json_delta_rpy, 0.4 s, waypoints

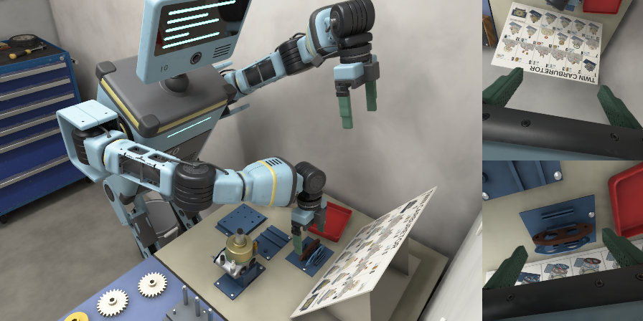R 584 83 65, 19 0 -98, 0 100 0, 110. L 623 125 472, 32 0 -95, 0 100 0, 110. Base. Camera 894 -598 833, -54 62 -57, 74 67 3

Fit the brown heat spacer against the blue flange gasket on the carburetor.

{"right": {"position": {"x": 0.0, "y": 0.0, "z": -36.8}, "rotation": {"roll": 0.0, "pitch": -0.1, "yaw": 0.0}}, "left": {"position": {"x": 0.0, "y": 0.0, "z": -0.1}}, "base": {"forward": 0.0, "left": -0.1, "turn_left": 0.0}}
